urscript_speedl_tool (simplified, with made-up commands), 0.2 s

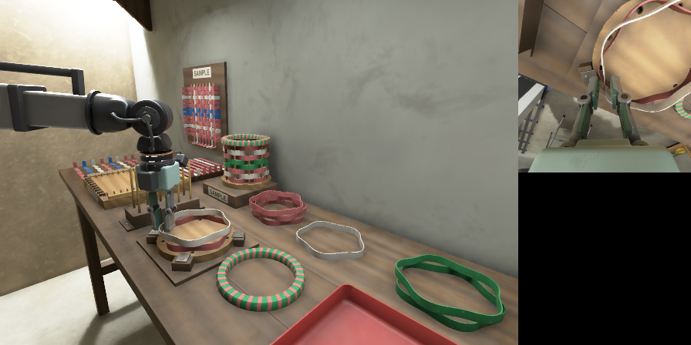R -209 270 533, 0 100 0, 98 0 -22, 17. Base. Camera 327, 0 28 96, 100 0 0

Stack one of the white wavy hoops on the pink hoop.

speedl(in_tool([0.050, 0.066, -0.060, -0.04, 0.02, -0.04]), a=5)
rq_move(210)
set_base([0.000, 0.000, 0.00])
